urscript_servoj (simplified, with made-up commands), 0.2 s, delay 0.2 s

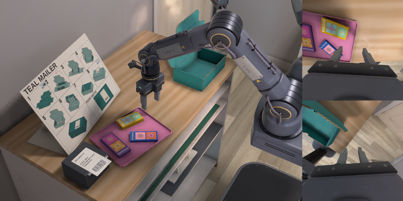R joints -10 36 -24 73 -2 70 -52, 550 -287 183, 1 8 -100, 67 -74 -5, 34. L joints 5 38 -8 84 -17 56 -11, 528 317 94, 0 0 -100, -15 -99 0, 63. Torso joints 514. Base. Camera -83 1233 1040, 42 -63 -65, -83 -55 0
right: servoj([-0.1680, 0.6248, -0.4194, 1.2785, -0.0279, 1.2215, -0.9012])
right: rq_move(177)
left: servoj([0.0869, 0.6562, -0.1411, 1.4574, -0.3049, 0.9816, -0.1865])
left: rq_move(108)
set_torso([0.514])
set_base([0.000, 0.000, 0.0000])

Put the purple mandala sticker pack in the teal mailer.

right: servoj([0.0461, 0.7068, -0.2746, 1.0541, 0.0839, 1.3684, -1.3053])
left: servoj([0.3393, 0.7580, -0.1117, 1.1585, -0.2747, 1.0958, -0.5392])
